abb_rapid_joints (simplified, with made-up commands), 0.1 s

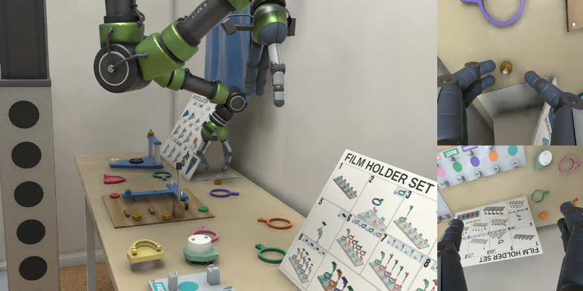R joints 38 -4 135 -35 -105 -138, 301 -471 392, 0 1 -100, 14 99 1, 126, tips 0 -75 146, 12 74 147, -12 74 147. L joints -3 13 58 -13 -106 -21, 463 220 68, 5 -2 -100, -91 41 -5, 39, tips 0 29 145, 12 -28 146, -12 -28 147. Torso joints 831. Base. Camera -78 -1242 481, 34 91 -22, 94 -35 3
T_ROB_R: MoveAbsJ [38.2,-4.4,135.4,-35.0,-105.4,-137.6], v10, fine, tool0;
T_ROB_R: g_MoveTo 126.1;
T_ROB_R: Set_thumb [0.0,-74.9,145.6];
T_ROB_R: Set_index [11.5,73.7,146.7];
T_ROB_R: Set_middle [-11.5,73.7,146.7];
T_ROB_L: MoveAbsJ [-3.2,13.5,57.6,-12.9,-105.7,-20.7], v10, fine, tool0;
T_ROB_L: g_MoveTo 39.2;
T_ROB_L: Set_thumb [0.0,28.5,145.5];
T_ROB_L: Set_index [11.5,-27.6,146.1];
T_ROB_L: Set_middle [-11.5,-27.8,146.7];
Set_torso [831.2];
Set_base [0.0,0.0,0.0];

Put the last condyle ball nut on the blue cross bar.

T_ROB_R: Set_thumb [0.0,-74.8,145.6];
T_ROB_R: Set_index [11.5,73.6,146.8];
T_ROB_R: Set_middle [-11.5,73.6,146.8];
T_ROB_L: MoveAbsJ [-2.8,14.4,55.5,-13.1,-104.5,-20.8], v100, fine, tool0;
T_ROB_L: g_MoveTo 39.3;
T_ROB_L: Set_thumb [0.0,28.8,145.5];
T_ROB_L: Set_index [11.5,-27.8,146.1];
T_ROB_L: Set_middle [-11.5,-27.4,146.3];
Set_base [0.1,-0.1,0.0];
